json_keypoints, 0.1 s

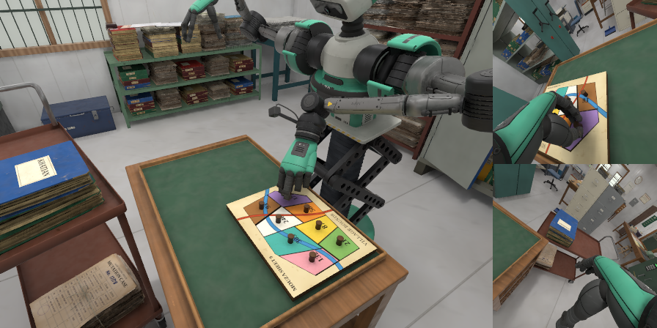R 443 -313 334, 0 0 -100, 100 0 0, 96, tips 15 -12 123, 21 106 124, 4 106 125, -13 107 122, -28 104 102. L 452 235 45, 3 2 -100, -83 -56 -4, 9, tips 15 -35 125, 24 -56 125, 6 -62 126, -10 -41 62, -21 -40 56. Base. Camera 794 653 489, -39 -73 -56, -88 47 -1
{"right": {"points": [443.6, -312.7, 453.9, 385.4, -312.7, 334.0, 501.4, -312.7, 333.8], "thumb": [15.0, -12.0, 123.1], "index": [21.1, 105.6, 124.2], "middle": [4.0, 106.3, 125.3], "ring": [-12.5, 106.7, 121.6], "little": [-28.1, 104.4, 102.2]}, "left": {"points": [447.9, 232.3, 164.8, 439.5, 226.3, 44.3, 463.7, 242.9, 45.4], "thumb": [14.9, -34.8, 124.7], "index": [23.7, -56.0, 124.7], "middle": [6.3, -62.3, 126.1], "ring": [-10.0, -40.9, 62.0], "little": [-21.0, -40.1, 55.7]}, "base": [0.0, 0.0, 0.000]}

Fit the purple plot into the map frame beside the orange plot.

{"right": {"points": [443.0, -312.7, 454.3, 384.9, -312.7, 334.3, 500.9, -312.7, 334.3]}, "left": {"points": [446.7, 231.9, 203.4, 431.4, 221.3, 82.6, 469.5, 247.2, 84.3], "thumb": [14.9, -24.8, 124.7], "index": [23.7, -68.0, 125.7], "middle": [6.3, -72.3, 126.1], "ring": [-10.0, -41.0, 64.0], "little": [-21.0, -40.1, 57.7]}, "base": [0.0, -0.2, -0.001]}
